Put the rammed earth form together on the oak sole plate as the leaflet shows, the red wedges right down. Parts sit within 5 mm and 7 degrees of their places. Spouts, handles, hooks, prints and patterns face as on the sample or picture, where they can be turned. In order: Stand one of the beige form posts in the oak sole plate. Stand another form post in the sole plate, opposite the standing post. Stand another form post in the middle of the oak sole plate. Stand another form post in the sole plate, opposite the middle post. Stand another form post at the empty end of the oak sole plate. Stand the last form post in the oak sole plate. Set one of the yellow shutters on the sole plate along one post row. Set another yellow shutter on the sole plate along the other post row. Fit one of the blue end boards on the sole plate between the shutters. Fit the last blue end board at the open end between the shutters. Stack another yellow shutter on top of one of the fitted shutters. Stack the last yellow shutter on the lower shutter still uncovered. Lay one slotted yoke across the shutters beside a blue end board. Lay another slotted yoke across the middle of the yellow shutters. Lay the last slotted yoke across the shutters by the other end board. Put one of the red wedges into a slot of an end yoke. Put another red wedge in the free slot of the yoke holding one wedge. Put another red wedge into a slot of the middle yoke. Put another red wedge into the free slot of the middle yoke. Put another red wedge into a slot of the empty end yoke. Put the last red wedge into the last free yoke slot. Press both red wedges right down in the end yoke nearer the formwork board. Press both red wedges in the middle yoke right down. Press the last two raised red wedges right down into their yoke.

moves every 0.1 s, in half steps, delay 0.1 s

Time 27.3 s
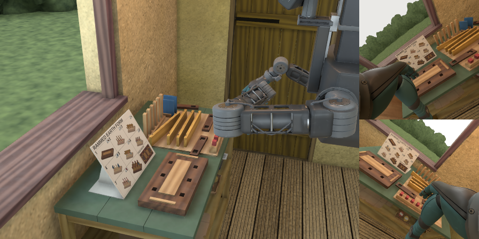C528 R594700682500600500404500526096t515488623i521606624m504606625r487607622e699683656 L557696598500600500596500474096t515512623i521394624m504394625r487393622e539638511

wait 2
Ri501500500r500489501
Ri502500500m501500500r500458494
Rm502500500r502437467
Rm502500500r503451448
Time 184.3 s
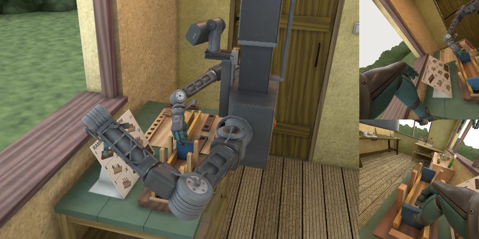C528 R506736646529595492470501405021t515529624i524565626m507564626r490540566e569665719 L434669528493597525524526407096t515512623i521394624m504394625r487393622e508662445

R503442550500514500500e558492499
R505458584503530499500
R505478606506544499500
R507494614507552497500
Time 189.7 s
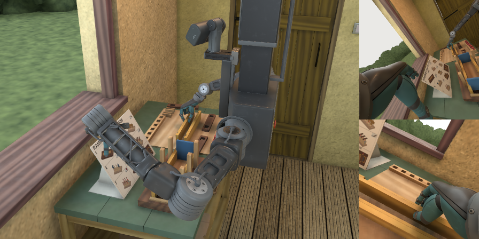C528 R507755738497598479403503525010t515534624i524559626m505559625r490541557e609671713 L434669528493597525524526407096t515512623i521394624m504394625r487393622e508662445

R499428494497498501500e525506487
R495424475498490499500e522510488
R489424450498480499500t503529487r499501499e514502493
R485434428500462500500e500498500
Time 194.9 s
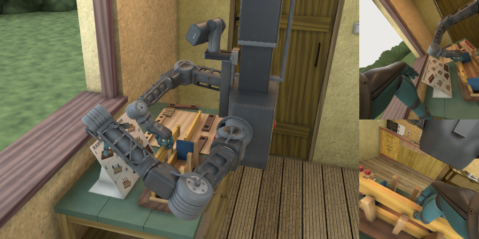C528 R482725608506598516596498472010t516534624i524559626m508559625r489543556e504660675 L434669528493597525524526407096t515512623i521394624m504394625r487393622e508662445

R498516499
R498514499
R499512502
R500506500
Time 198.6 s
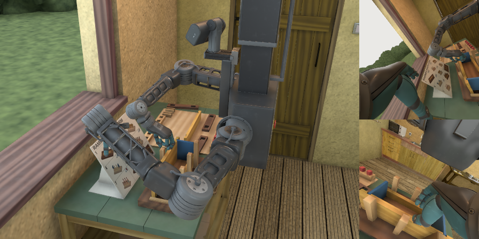C528 R484721614507598516595498468025t515527624i523567626m506567625r490540566e506658678 L434669528493597525524526407096t515512623i521394624m504394625r487393622e508661445

R528496597501540498500e570492598
R527502598501552498500e582494598
R526504593501560498500
R523506589501564498500
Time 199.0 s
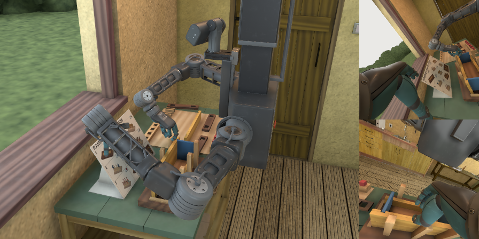C528 R489721631513598513579498439025t515527624i523567626m506567625r490540566e522657698 L434669528493596525524526407096t515512623i521394624m504394625r487393622e508662445

R525508587501566498500
R525510587503566499500e611508567
R525510587503566499500e616502556
R523512586502564501500
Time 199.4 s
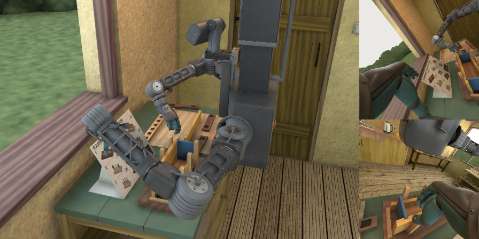C528 R494723650518598507541499409025t515527624i523567626m506567625r490540566e546659713 L434669528493596525524526407096t515512623i521394624m504394625r487393622e508661445

R526514586500564500500
R526512586501564498500
R526514588503566499500
R526516588503566499500
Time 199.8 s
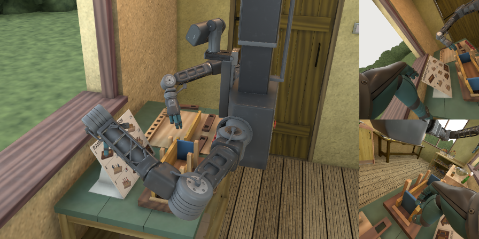C528 R500726670519598497488500401025t515527624i523567626m506567625r490540566e571663719 L434669528493596525524526407096t515512623i521394624m504394625r487393622e508662445

R527516587502564501500
R527516584502564501500
R527518584503564499500
R527520584503566499500
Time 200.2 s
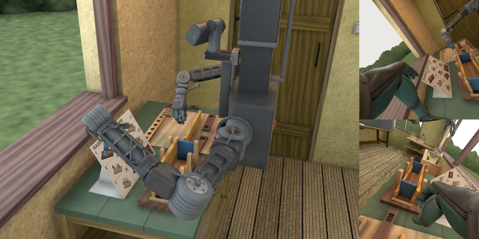C528 R505730687516598490444501417025t515527624i523567626m506567625r490540566e594667718 L434669528493597525524526407096t515512623i521394624m504394625r487393622e508662445

R526520586504566500500
R527520584503564502500e580520468
R527524584503564502500e570518469
R526526581503564502500
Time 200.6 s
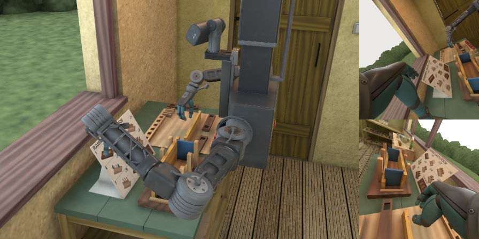C528 R509734703510599486415501448025t515527624i523567626m506567625r490540566e611671712 L434669528493596525524526407096t515512623i521394624m504394625r487393622e508661445

R529528581504564500500
R527528579504564500500
R526534581503564502500
R525540583503564502500e529502481
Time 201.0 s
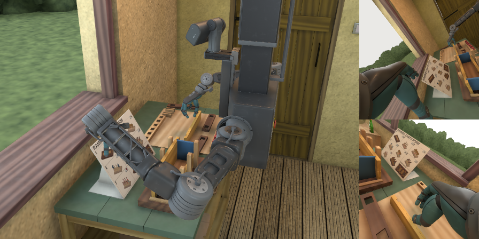C528 R514741720503599485400502493025t515527624i523567626m506567625r490540566e621670707 L434669528493597525524526407096t515512623i521394624m504394625r487393622e508661445

R526546578503554502500
R522552569503538502500
R517550551503524499500
R509540530503512499500
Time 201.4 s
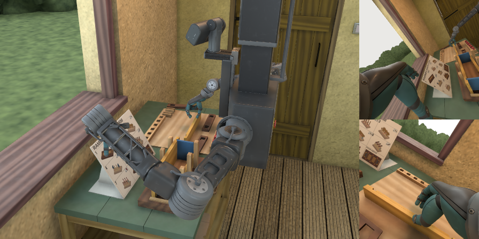C528 R519751735498599487403501524025t515527624i523567626m506567625r490540566e622670706 L434669528493597525524526407096t515512623i521394624m504394625r487393622e508661445

R503526514
hold
R500502500500500500500
hold
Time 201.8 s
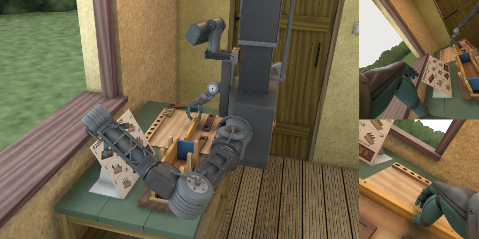C528 R519755736497599487403501525025t515527624i523567626m506567625r490540566e620670707 L434669528493597525524526407096t515512623i521394624m504394625r487393622e508661445

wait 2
R498518499
R497534498499500502500
R498538499
R500528500
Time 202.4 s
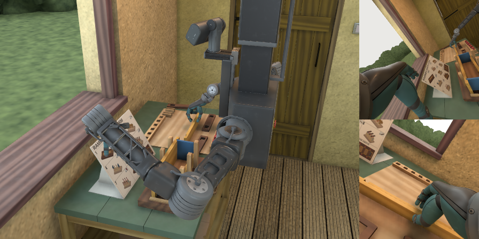C528 R519759736497599487403500525025t515527624i523567626m506567625r490540566e618671708 L434669528493597525524526407096t515512623i521394624m504394625r487393622e508661445

R500516500
hold
hold
hold
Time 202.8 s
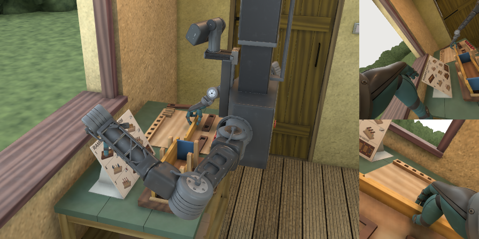C528 R519762736497599487403500525025t515527624i523567626m506567625r490540566e617671709 L434669528493597525524526407096t515512623i521394624m504394625r487393622e508661445

Rt500504500i500494500m500495500
hold
Rt500504500i500494500m500495500
Rt500503500i500494500m500495500
Rt500503500i500494499m500495500
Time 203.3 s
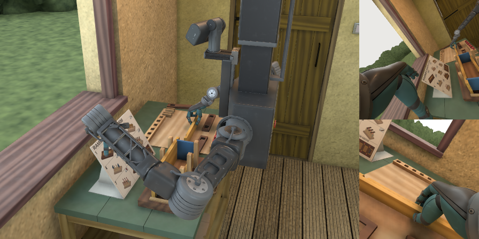C528 R519762736496599487403500525014t515531624i524560626m506561625r490540566e617671709 L434669528493597525524526407096t515512623i521394624m504394625r487393622e508661445

Rt500499500i500499499m500495500
Rt500505499i499496499m500498499
Rt502517494i498491497m500494496r500500498
Rt503528489i498486495m499490494r500500497
